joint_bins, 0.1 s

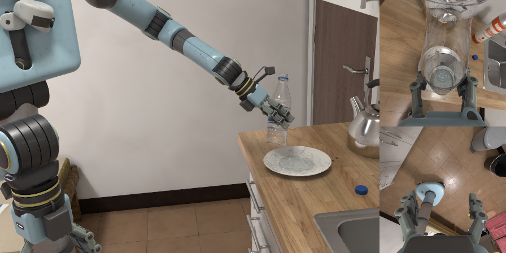R joints 30 0 86 0 -115 0, 516 -241 189, 0 0 -100, 0 -100 0, 104. L joints -24 58 98 13 -43 -84, 399 614 130, 57 39 -72, 79 -51 34, 57. Torso joints 703. Camera 1047 -493 644, -63 68 -37, 75 66 -8

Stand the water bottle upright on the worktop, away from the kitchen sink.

128 128 128 128 128 128 255 123 131 123 117 126 132 129 128
